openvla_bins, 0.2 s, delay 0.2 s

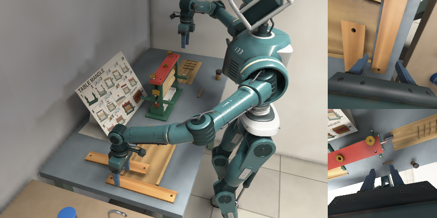R 113 -347 1521, 0 80 61, 41 -55 73, 40. L -167 266 1143, -2 83 55, -33 51 -79, 76. Base. Camera 952, 0 -80 -61

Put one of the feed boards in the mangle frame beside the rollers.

128 128 128 128 128 128 92 134 129 127 128 128 128 154 128 128 128
